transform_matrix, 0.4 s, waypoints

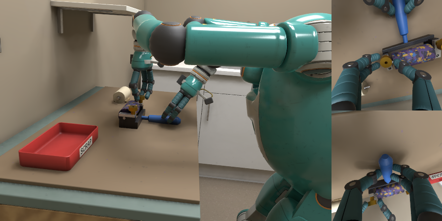R 399 92 34, 51 23 -83, -10 97 21, 18, tips 0 -19 145, 12 19 146, -12 15 145. L 507 43 79, 0 1 -100, 24 97 1, 29, tips 0 24 145, 12 -22 146, -12 -23 146. Base. Camera 254 934 309, 17 -94 -29, -98 -20 7
right matrix: -0.853 -0.096 0.514 0.399 0.026 0.974 0.225 0.092 -0.522 0.206 -0.828 0.034; gripper: 0.018; thumb: 0.000 -0.019 0.145; index: 0.012 0.019 0.146; middle: -0.012 0.015 0.145
left matrix: -0.970 0.244 -0.003 0.507 0.244 0.970 0.006 0.043 0.004 0.005 -1.000 0.079; gripper: 0.029; thumb: 0.000 0.024 0.145; index: 0.012 -0.022 0.146; middle: -0.012 -0.023 0.146
base: 0.000 0.000 0.000

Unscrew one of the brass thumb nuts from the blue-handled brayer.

right matrix: -0.853 -0.097 0.513 0.399 0.025 0.974 0.226 0.092 -0.521 0.206 -0.828 0.034; gripper: 0.003; thumb: 0.000 -0.008 0.141; index: 0.012 0.007 0.142; middle: -0.012 0.010 0.144
left matrix: -0.348 0.937 -0.001 0.508 0.937 0.348 0.006 0.042 0.006 0.001 -1.000 0.079
